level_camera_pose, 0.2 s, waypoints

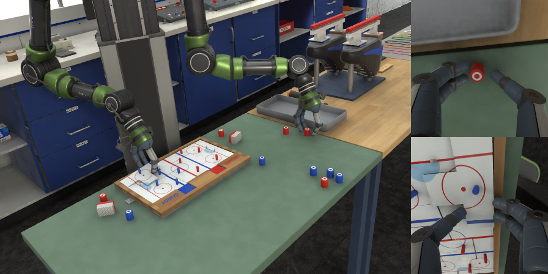R -263 653 1101, 3 100 8, -69 -3 72, 38, tips 0 -29 145, 12 27 146, -12 27 146. L 312 668 1285, -3 100 5, 53 6 -84, 32, tips 0 25 146, 12 -24 147, -12 -24 147. Base. Camera 693, -5 46 89, 99 10 0
R434663525503600508431497572038t500500500i500500500m500500500 L578667571497600505553506416032t500500500i500500500m500500500 B500500500

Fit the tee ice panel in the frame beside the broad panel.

R434664525503600508431497572024t500505499i500496499m500496499 L578667571497600505553506416022t500495500i500505500m500505500
